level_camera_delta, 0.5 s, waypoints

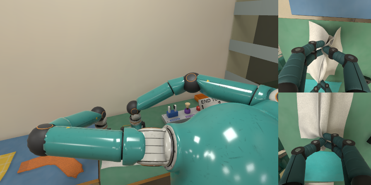R -71 665 681, 0 100 0, -23 0 97, 0, tips 0 -6 142, 12 4 146, -12 5 145. L -238 662 647, 1 100 -1, -23 1 97, 0, tips 0 5 141, 12 -8 145, -12 -8 145. Base. Camera 1535, -5 46 89, 99 10 0

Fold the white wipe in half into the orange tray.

R523403513499493499500t500517491i500482491m500484492 L526404499497493499500t500484491i500516493m500516492 B500500500
